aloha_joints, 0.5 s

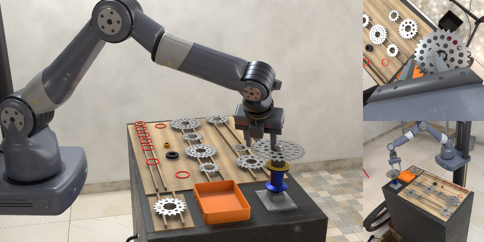R joints 13 53 54 31 73 86, 665 -23 161, 15 47 -87, 95 -31 -1, 51. Torso joints 583. Base. Camera 508 -1065 624, -4 93 -36, 100 4 -1
[0.222, 0.923, 0.944, 0.546, 1.274, 1.501, 0.47, 0.583, 0.000, 0.000, 0.000]

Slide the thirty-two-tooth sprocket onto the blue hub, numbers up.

[0.181, 0.905, 0.883, 0.416, 1.325, 1.609, 0.56, 0.583, 0.000, 0.000, 0.000]
